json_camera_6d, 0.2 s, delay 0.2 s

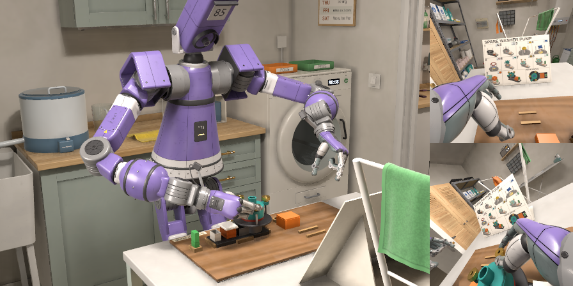R 113 180 1523, 80 19 56, 53 20 -83, 7, tips 14 33 123, 16 65 126, 6 46 63, -10 43 56. L 343 96 1641, -31 95 -11, -71 -15 69, 45, tips 15 -6 125, 15 -88 126, 6 -44 74, -10 -40 66. Base. Camera 665, -3 -97 -24
{"right": {"position": [0.113, 0.180, 1.523], "rotation": [0.272, -0.961, -0.058, 0.528, 0.199, -0.825], "gripper": 0.007, "thumb": [0.014, 0.033, 0.123], "index": [0.016, 0.065, 0.126], "middle": [0.006, 0.046, 0.063], "ring": [-0.010, 0.043, 0.056]}, "left": {"position": [0.343, 0.096, 1.641], "rotation": [-0.637, -0.288, -0.715, -0.708, -0.150, 0.690], "gripper": 0.045, "thumb": [0.015, -0.006, 0.125], "index": [0.015, -0.088, 0.126], "middle": [0.006, -0.044, 0.074], "ring": [-0.010, -0.040, 0.066]}, "base": [0.000, 0.000, 0.000]}

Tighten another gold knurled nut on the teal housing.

{"right": {"position": [0.114, 0.180, 1.523], "rotation": [0.291, -0.952, -0.100, 0.381, 0.211, -0.900], "gripper": 0.000, "thumb": [0.020, 0.072, 0.103], "index": [0.024, 0.020, 0.100], "middle": [0.006, 0.045, 0.063], "ring": [-0.010, 0.042, 0.056]}, "left": {"position": [0.344, 0.096, 1.641], "rotation": [-0.637, -0.288, -0.716, -0.708, -0.150, 0.690], "gripper": 0.045, "thumb": [0.015, -0.006, 0.125], "index": [0.015, -0.088, 0.126], "middle": [0.006, -0.044, 0.074], "ring": [-0.010, -0.040, 0.066]}, "base": [0.000, 0.000, 0.000]}
